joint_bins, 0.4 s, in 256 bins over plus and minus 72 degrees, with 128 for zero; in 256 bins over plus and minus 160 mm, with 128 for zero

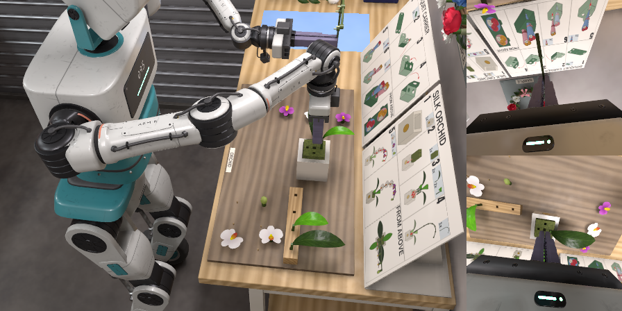R joints 98 -10 -98 42 101 -89 50, 558 53 135, 2 0 -100, -1 100 0, 3. L joints 88 79 -117 124 -37 -53 121, 580 351 214, 100 1 0, -1 100 -1, 4. Torso joints 380. Base. Camera 549 -896 1149, -15 64 -75, 99 16 -6

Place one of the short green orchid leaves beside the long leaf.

126 128 128 129 127 129 128 0 128 128 128 128 128 128 128 0 128 128 128 128
